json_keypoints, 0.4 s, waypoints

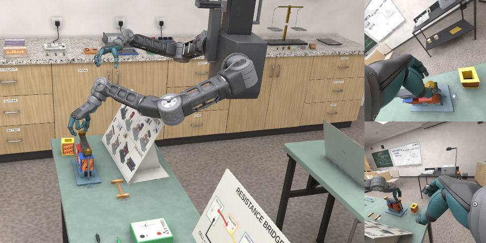R 542 -306 348, 6 72 -69, 95 17 25, 69, tips 15 5 124, 21 88 126, 4 89 125, -12 89 122. L 688 72 165, 3 1 -100, -89 -45 -3, 42, tips 24 -15 125, 24 -72 126, 6 -72 125, -10 -40 66. Base. Camera 689 1809 1024, -23 -88 -42, -97 22 8
{"right": {"points": [535.7, -392.3, 431.0, 500.2, -313.5, 336.7, 584.6, -298.4, 359.1], "thumb": [14.8, 5.0, 124.2], "index": [20.8, 88.5, 125.8], "middle": [3.7, 88.7, 125.5], "ring": [-12.1, 88.8, 121.8]}, "left": {"points": [683.9, 70.5, 284.8, 660.2, 57.7, 163.8, 715.8, 85.5, 165.9], "thumb": [23.5, -14.6, 124.9], "index": [23.7, -71.5, 125.5], "middle": [6.1, -72.1, 124.8], "ring": [-9.9, -40.2, 66.0]}, "base": [0.0, 0.0, 0.000]}

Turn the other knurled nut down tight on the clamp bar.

{"right": {"points": [535.3, -390.4, 430.2, 500.0, -310.9, 336.3, 585.3, -296.9, 358.4], "thumb": [14.8, 4.9, 124.2], "index": [20.8, 88.3, 125.8], "ring": [-13.1, 88.2, 121.9]}, "left": {"points": [655.2, 59.5, 282.7, 634.8, 49.6, 161.8, 683.2, 73.6, 163.8], "thumb": [14.3, -22.2, 124.1], "index": [23.8, -70.7, 125.3], "middle": [6.3, -71.6, 125.6], "ring": [-9.9, -40.1, 65.5]}, "base": [0.0, 0.3, 0.001]}
